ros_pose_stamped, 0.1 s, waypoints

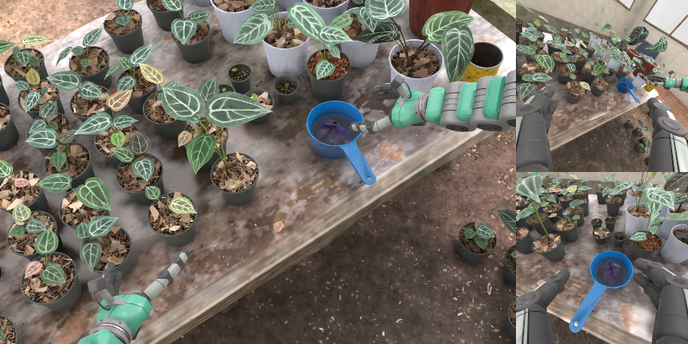R 841 -78 236, 68 46 -57, 56 -83 1, 92, tips 0 -55 146, 12 54 147, -12 54 147. L 601 488 370, 79 -48 -39, -33 -86 39, 126, tips 0 75 145, 12 -74 147, -12 -74 147. Camera 89 400 1355, 52 -14 -84, -36 -93 -7
right_pose: {position: {x: 0.8412, y: -0.0778, z: 0.2362}, orientation: {x: -0.847, y: -0.263, z: -0.442, w: 0.133}}
right_gripper: {position: 0.0922}
right_thumb: {thumb_x: 0.0000, thumb_y: -0.0555, thumb_z: 0.1458}
right_index: {index_x: 0.0115, index_y: 0.0538, index_z: 0.1466}
right_middle: {middle_x: -0.0115, middle_y: 0.0539, middle_z: 0.1470}
left_pose: {position: {x: 0.6012, y: 0.4881, z: 0.3697}, orientation: {x: 0.831, y: -0.045, z: 0.488, w: 0.263}}
left_gripper: {position: 0.1261}
left_thumb: {thumb_x: 0.0000, thumb_y: 0.0752, thumb_z: 0.1454}
left_index: {index_x: 0.0115, index_y: -0.0741, index_z: 0.1465}
left_middle: {middle_x: -0.0115, middle_y: -0.0741, middle_z: 0.1465}

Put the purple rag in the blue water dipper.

right_pose: {position: {x: 0.8384, y: -0.0778, z: 0.2393}, orientation: {x: -0.846, y: -0.264, z: -0.442, w: 0.137}}
right_gripper: {position: 0.0926}
right_thumb: {thumb_x: 0.0000, thumb_y: -0.0557, thumb_z: 0.1458}
right_index: {index_x: 0.0115, index_y: 0.0542, index_z: 0.1466}
right_middle: {middle_x: -0.0115, middle_y: 0.0543, middle_z: 0.1470}
left_pose: {position: {x: 0.6007, y: 0.4888, z: 0.3694}, orientation: {x: 0.831, y: -0.045, z: 0.488, w: 0.263}}
